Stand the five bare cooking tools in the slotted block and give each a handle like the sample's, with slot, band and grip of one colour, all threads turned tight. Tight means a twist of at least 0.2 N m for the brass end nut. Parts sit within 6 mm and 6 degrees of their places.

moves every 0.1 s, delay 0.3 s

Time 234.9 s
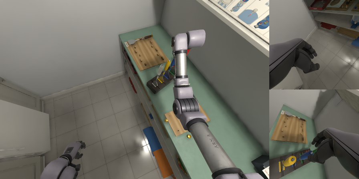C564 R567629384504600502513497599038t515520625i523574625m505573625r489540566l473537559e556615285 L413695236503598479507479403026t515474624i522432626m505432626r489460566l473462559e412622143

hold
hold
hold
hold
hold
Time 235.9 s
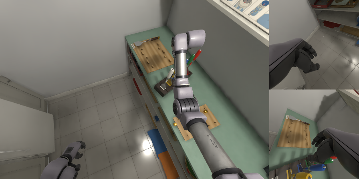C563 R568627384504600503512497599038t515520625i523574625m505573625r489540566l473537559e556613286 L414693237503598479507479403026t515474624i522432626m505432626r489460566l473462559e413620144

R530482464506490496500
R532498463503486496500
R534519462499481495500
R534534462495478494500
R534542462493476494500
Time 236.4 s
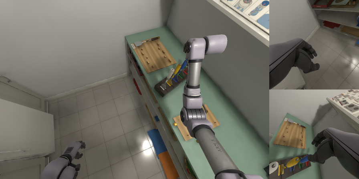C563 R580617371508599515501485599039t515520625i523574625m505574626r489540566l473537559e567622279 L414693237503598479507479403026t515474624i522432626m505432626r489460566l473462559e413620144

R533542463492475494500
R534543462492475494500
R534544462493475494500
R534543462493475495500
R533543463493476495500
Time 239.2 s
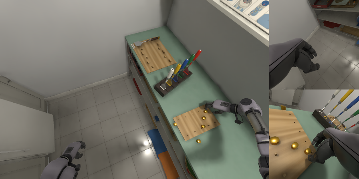C563 R643695305500600500422500562039t515520625i523574625m505574626r489540566l473537559e629613229 L414693236503598479507479403026t515474624i522432626m505432626r489460566l473462559e413620144

R500511500500500500500t500505500i500496500m500494500
R500507500t500505500i500496500m500494500
Rt500505500i500496500m500494500
Rt500505500i500496500m500494500
Rt500505500i500495500m500494500
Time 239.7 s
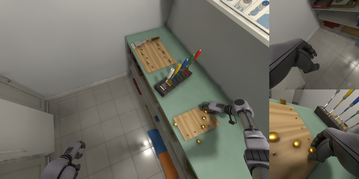C563 R642704306500600500421500562029t515526625i523570625m505569626r489540566l473537559e623619234 L414693237503598479507479403026t515474624i522432626m505432626r489460566l473462559e413620144

Rt500500499i500495500m500499499
Rt500502499i500499500m500498499
Rt500507498i500499499m500496498r500500499
Rt501513497i500498499m500494498r500500497l500500498
Ri500497499m500495498
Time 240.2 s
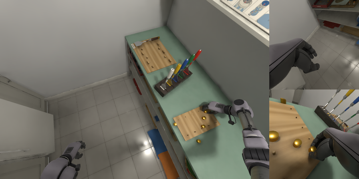C563 R642704306500600500421500562019t515529625i522564626m505562626r489540566l473537559e622619234 L414693237503598479507479403026t515474624i522432626m505432626r489460566l473462559e413620144

Rt501510497i500496499r500500497l500500497
Ri500495499m500494498r500500497
Rl500500498
R500496500r500500497l500500498
R500490500
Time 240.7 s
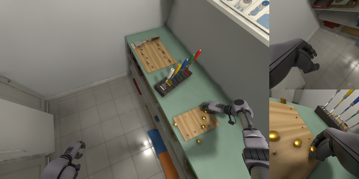C563 R642704306500600500421500562017t515531624i522565625m505562625r489540563l473537557e622619234 L414693237503598479507479403026t515474624i522432626m505432626r489460566l473462559e413620144

R501481500r500501497l500500498
R501476500
R500479500t501510498r500501498l500501498
R499486500t501512497i500495498r500501498l500501498
R499493500t501513497i500494498m500494498
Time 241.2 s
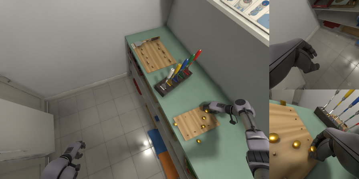C563 R642700306500600500421500562017t515531624i522564625m505562626r489541559l473537554e625617231 L414693237503598479507479403026t515474624i522432626m505432626r489460566l473462559e413620144

Rt501513496r500501499l500501499
Ri499493498r500501499
Rl500501499
hold
R500497500e500497500 L500496500e500496500
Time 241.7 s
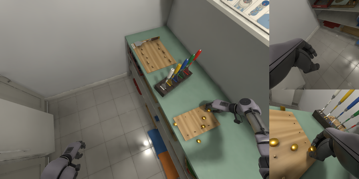C563 R642694306500600500421500562016t515532624i522565625m505561626r488542556l473538552e629612228 L414693237503598479507479403026t515474624i522432626m505432626r489460566l473462559e413620144

R500490500e500491500 L500490500e500490500
R500483500e500483501 L500484500e501484500
R501477500e501478500 L500478500e499478500
R500473500e503474498 L500473500e495474500
R500473500e503474498 L500473500e495474500
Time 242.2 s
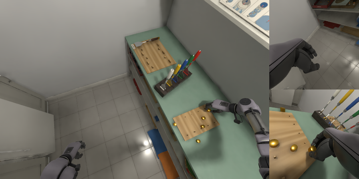C565 R642696299500600500422500562016t515532624i522565625m505561626r488543555l472539551e629615221 L414694231503598479507479402026t515474624i522432626m505432626r489460566l473462559e411623138

R500476500e501477499 L500477500e499477500
R500477500e500478500 L500478500e499478500
R500478500e500478500 L500478500e499478500
R500479500e500479500 L500479500e500479500
R500480500e500480500 L500479500e501480500
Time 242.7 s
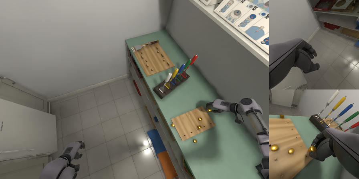C564 R640692301500600500422500563016t515532624i522565625m505561626r488543555l472539551e628612222 L412691233503598479507479402026t515474624i522432626m505432626r489460566l473462559e408620141

R500480500e499480501 L500481501e502481500
R500479500e499479501 L500479501e501479500
R500478500e500478500 L500478500e500478500
R500479500e500479500 L500479499e501479500
R500484500e497483502 L500484500e505483500
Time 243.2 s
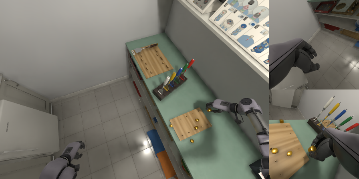C564 R644694303500600500422500562016t515532624i522565625m505561626r488543555l472539551e632614225 L416693235503598479507479402026t515474624i522432626m505432626r489460566l473462559e412621143

R500489500e496489503 L500490500e506488501
hold
hold
hold
hold
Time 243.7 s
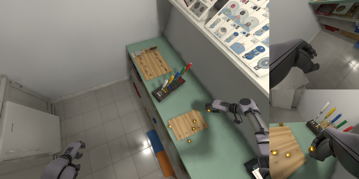C564 R643696303500600500422500563016t515532624i522565625m505561626r488543555l472539551e630614225 L415695235503598479507479402026t515474624i522432626m505432626r489460566l473462559e412622143

hold
R493496504
R484492510500499500500
R471485518500497500500
R458479526500496500500
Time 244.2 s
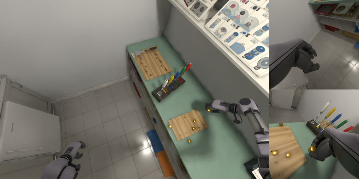C564 R643696303500600500422500563016t515532624i522565625m505561626r488543555l472539551e629615225 L415695235503598479507479402026t515474624i522432626m505432626r489460566l473462559e412622143

R451476530500495500500
R448475531500495501500
R448475531500495501500
R447474532500495500500
R448474531500495500500
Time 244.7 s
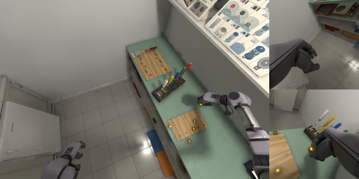C564 R624687314500600500418500558015t515532624i522565625m505559625r488543555l472539551e627618226 L415695235503598479507479402026t515474624i522432626m505432626r489460566l473462559e413622143

R449475531500496500500
R448475532500495500500
R447474532500495500500
R448474531500495500500
R448475531500495500500
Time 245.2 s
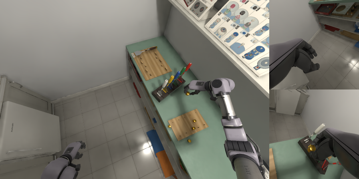C564 R596673331500600500414500550015t515532624i522565625m505559625r488543555l472539551e612629240 L415695235502598479507479402026t515474624i522432626m505432626r489460566l473462559e413622143

R450476530500495500500
R454477527500496500500
R465482521500497500500t502511497i499491497m500497498l500501500
R477489514500498500500
R490495506 L501500500
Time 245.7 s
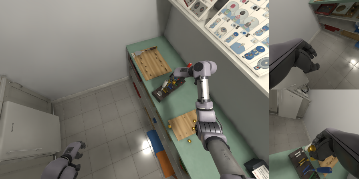C564 R569660347500600500409500542015t515532624i522565625m505559625r488543555l472539551e587633261 L415695235502598479507479402026t515474624i522432626m505432626r489460566l473462559e413622143

R497498502
hold
hold
hold
hold
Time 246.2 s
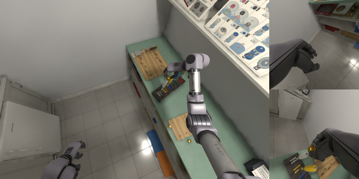C564 R561656352500600499408500540015t515532624i522565625m505559624r488543555l472540551e576630269 L415695235503598479507479402026t515474624i522432626m505432626r489460566l473462559e413622143

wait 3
R501501500
R501504501
R502507503499500501500
R503510504499500503500
R504511504499500503500
R504511503499500502500m500498500
R502509503499500501500
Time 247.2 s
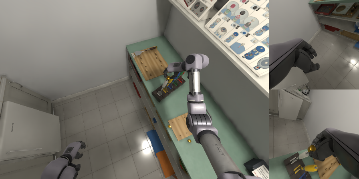C564 R561658353499600499408499540015t515532624i522565625m505559624r488543555l472540551e576630269 L415695235503598479507479402026t515474624i522432626m505432626r489460566l473462559e413622143

R502507502499500501500
R500506501
R500505500
R500504500
R500503500
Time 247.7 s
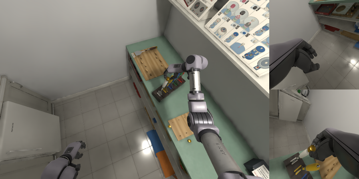C564 R562663354495600497408497540015t515532624i522565625m505559625r488543555l472540551e577628271 L415695235503598479507479402026t515474624i522432626m505432626r489460566l473462559e413622143

R500503500
hold
hold
hold
hold
